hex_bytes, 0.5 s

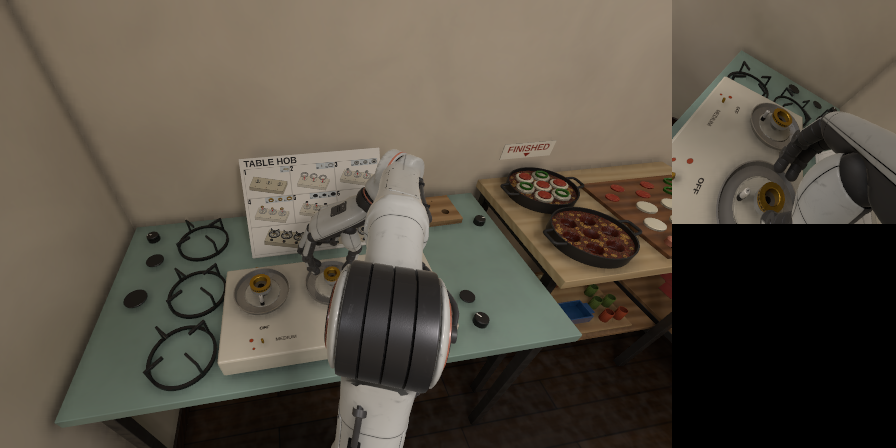R -12 618 534, -2 100 -2, -100 -1 6, 51, tips 21 30 177, 33 103 178, 9 103 178, -14 57 93, -30 56 82. Base. Camera 762, 0 67 74, 100 0 0

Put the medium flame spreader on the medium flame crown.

7F085F7A18347A38029F98008008008008008008008008008017FF80D7FA7FF822800800800
